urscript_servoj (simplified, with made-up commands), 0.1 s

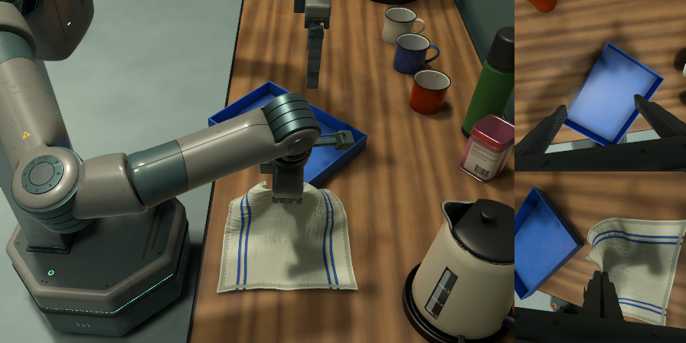R joints 66 58 -55 85 -85 95 22, 627 -413 905, -1 35 -94, 3 -94 -35, 3. L joints 95 -4 -83 61 92 -98 66, 666 -113 995, 0 0 -100, 0 -100 0, 128. Torso joints 652. Camera 633 -1077 1624, -6 71 -70, 100 8 0
right: servoj([1.1551, 1.0157, -0.9578, 1.4802, -1.4853, 1.6631, 0.3897])
right: rq_move(250)
left: servoj([1.6630, -0.0656, -1.4573, 1.0704, 1.5987, -1.7078, 1.1447])
left: rq_move(0)
set_torso([0.652])

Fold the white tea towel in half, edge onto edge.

right: servoj([1.1547, 1.0160, -0.9574, 1.4797, -1.4843, 1.6628, 0.3891])
right: rq_move(249)
